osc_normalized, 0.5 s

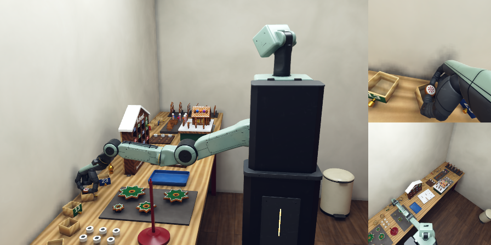R 44 858 887, -23 8 -97, 33 94 0, 17, tips 22 31 129, 23 81 131, 8 53 82, -13 50 73. Base. Camera -1214 137 1611, 94 18 -28, 18 -98 -2

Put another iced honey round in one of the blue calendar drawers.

[0.000, 0.000, 0.000, 0.000, 0.000, 0.000, 0.59, 0.000, -0.026, 0.001, -0.001, 0.027, 0.001, 0.000, 0.000, 0.000, 0.000, 0.000, 0.000, 0.000, 0.000, 0.000]
